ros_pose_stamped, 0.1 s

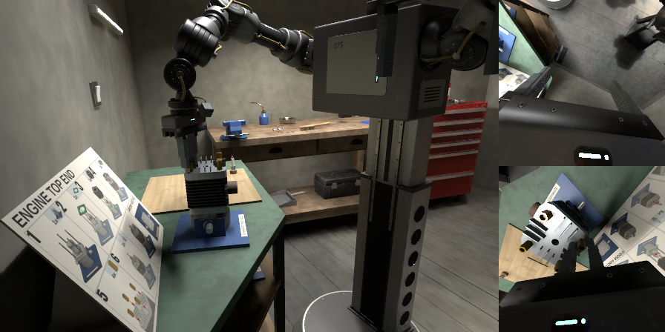R 622 -82 224, 0 0 -100, 86 50 0, 21. L 485 408 427, 0 0 -100, 0 100 0, 110. Base. Camera 848 605 425, -48 -83 -30, -86 51 -4
right_pose: {position: {x: 0.6219, y: -0.0821, z: 0.2240}, orientation: {x: -0.498, y: -0.867, z: 0.000, w: 0.000}}
right_gripper: {position: 0.0210}
left_pose: {position: {x: 0.4847, y: 0.4079, z: 0.4272}, orientation: {x: 0.000, y: 1.000, z: 0.000, w: 0.001}}
left_gripper: {position: 0.1100}
base: {forward: 0.0000, left: 0.0000, turn_left: 0.000}

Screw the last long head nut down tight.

right_pose: {position: {x: 0.6217, y: -0.0817, z: 0.2238}, orientation: {x: -0.499, y: -0.867, z: 0.000, w: 0.000}}
right_gripper: {position: 0.0000}
left_pose: {position: {x: 0.4848, y: 0.4074, z: 0.4272}, orientation: {x: 0.000, y: 1.000, z: 0.000, w: 0.001}}
